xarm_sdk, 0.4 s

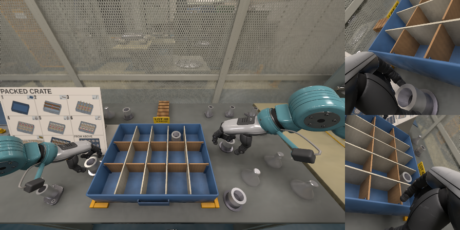R 379 -179 1017, -1 0 -100, 54 84 0, 34, tips 15 13 124, 15 81 125, 6 43 74. L 374 316 918, 0 0 -100, -87 50 0, 31, tips 15 -16 125, 16 -79 126, 6 -44 75. Base. Head 0 41. Camera 160 0 1350, 75 0 -66, 0 -100 0
right.set_servo_cartesian([379.2, -179.3, 1016.9, 180.0, -0.4, 147.3])
right.set_gripper_position(305)
right.move_thumb(15.0, 12.7, 124.3)
right.move_index(14.9, 81.2, 125.3)
right.move_middle(6.2, 43.1, 74.3)
left.set_servo_cartesian([374.2, 316.0, 917.6, 179.9, -0.1, -119.9])
left.set_gripper_position(271)
left.move_thumb(15.3, -15.6, 124.6)
left.move_index(15.5, -78.8, 125.8)
left.move_middle(6.2, -43.7, 74.6)
base.move(0.0, 0.0, 0.0)
head.move(0.0, 41.4)

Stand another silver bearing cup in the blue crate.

right.set_gripper_position(310)
right.move_thumb(15.1, 11.9, 124.3)
right.move_index(15.0, 81.8, 125.3)
right.move_middle(6.2, 43.1, 74.4)
left.set_servo_cartesian([374.2, 316.2, 917.8, 179.9, -0.1, -119.9])
left.set_gripper_position(90)
left.move_thumb(15.3, -21.1, 124.6)
left.move_index(15.5, -70.8, 125.8)
left.move_middle(6.2, -43.7, 74.7)
